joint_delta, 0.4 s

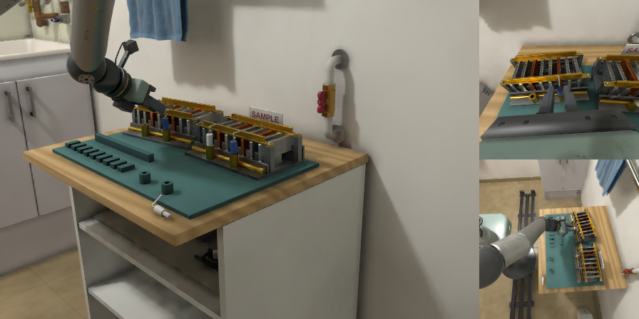R joints -137 -54 -120 133 24 -50 122, 575 87 107, 80 15 -57, 19 -98 0, 18. Torso joints 455. Base. Camera -70 -950 400, 62 71 -34, 75 -66 -2

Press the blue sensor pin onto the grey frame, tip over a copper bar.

R479478479465490508495495 B500500500
